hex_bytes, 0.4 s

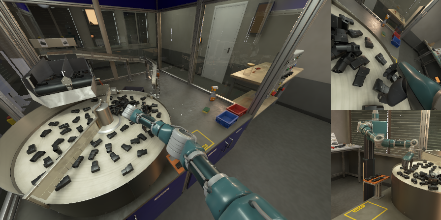R -105 561 532, 0 100 -1, 86 1 51, 46, tips 15 16 124, 24 77 125, 6 77 125, -10 40 66, -21 39 59. Base. Camera 1537, 0 60 80, 100 0 0

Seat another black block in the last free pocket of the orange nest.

8187FE8DD7F8817800A188058587F98007E48008007E38008008007F4800800800800800800
